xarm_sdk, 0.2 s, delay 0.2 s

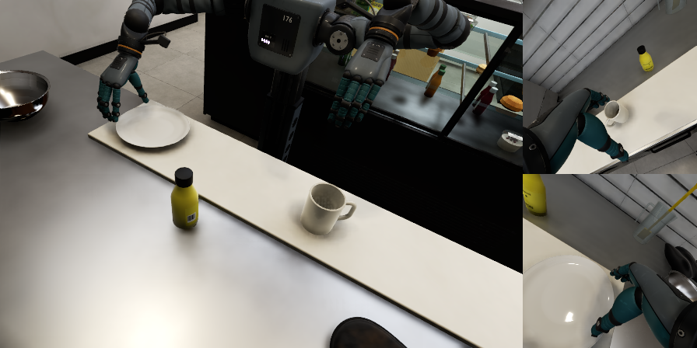R 505 -233 72, -1 13 -99, 100 1 -1, 96, tips 15 -12 123, 21 106 124, 4 106 125, -13 107 122, -28 104 102. L 404 299 258, 0 0 -100, -100 0 0, 96, tips 15 12 123, 21 -106 124, 4 -106 125, -13 -107 122, -28 -104 102. Camera 1007 371 575, -68 -25 -69, -47 87 15
right.set_servo_cartesian([504.9, -232.6, 71.9, -179.5, -7.7, 90.4])
right.set_gripper_position(850)
right.move_thumb(15.0, -12.1, 123.1)
right.move_index(21.1, 105.7, 124.2)
right.move_middle(4.0, 106.3, 125.3)
right.move_ring(-12.5, 106.7, 121.6)
right.move_little(-28.1, 104.4, 102.2)
left.set_servo_cartesian([403.6, 299.0, 258.3, 179.9, -0.1, -90.0])
left.set_gripper_position(850)
left.move_thumb(15.0, 12.0, 123.1)
left.move_index(21.1, -105.6, 124.2)
left.move_middle(4.0, -106.2, 125.3)
left.move_ring(-12.6, -106.9, 121.5)
left.move_little(-28.2, -104.3, 102.2)

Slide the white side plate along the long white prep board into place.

right.set_servo_cartesian([486.4, -280.0, 47.9, -179.4, -8.2, 86.9])
right.move_thumb(14.9, -12.0, 123.1)
left.set_servo_cartesian([402.6, 297.5, 259.0, 180.0, 0.0, -90.0])
